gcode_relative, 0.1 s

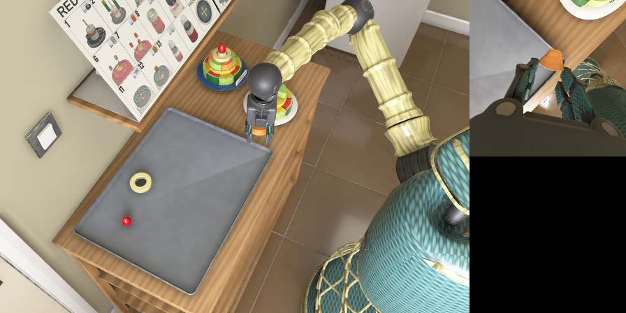R 571 -192 989, 0 0 -100, -99 -16 0, 43. Camera 481 570 2036, 11 -53 -84, -97 -22 1

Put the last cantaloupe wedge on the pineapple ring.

G91 G1 X-7.7 Y-22.3 Z2.3 A-0.2 B0.0 C4.0 S41.0
